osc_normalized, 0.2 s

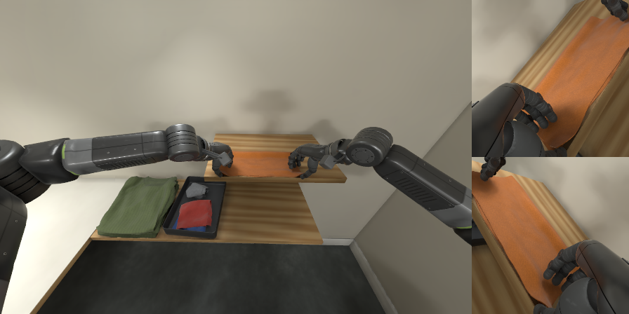R 500 -217 350, 18 10 -98, 85 49 21, 34, tips 15 22 124, 21 71 125, 4 71 125, -13 67 122, -27 73 109. L 508 41 351, 17 -9 -98, -85 49 -19, 34, tips 15 -22 124, 21 -72 125, 4 -71 125, -13 -71 122, -27 -73 109. Base. Head 0 35. Camera 80 -1 707, 81 0 -58, 0 -100 0

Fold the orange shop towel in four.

[-0.018, -0.007, -0.001, -0.039, 0.058, 0.000, 0.30, -0.002, 0.006, 0.000, 0.000, 0.000, 0.000, 0.000, 0.000, 0.000, 0.001, 0.014, -0.002, 0.000, 0.000, 0.000, -0.015, 0.008, 0.000, 0.028, 0.056, -0.001, 0.31, 0.000, 0.000, 0.000, 0.000, 0.000, 0.000, 0.000, 0.007, 0.006, 0.000, 0.000, 0.000, 0.000, 0.000, 0.000, 0.000, 0.000, 0.000, 0.000, 0.000]
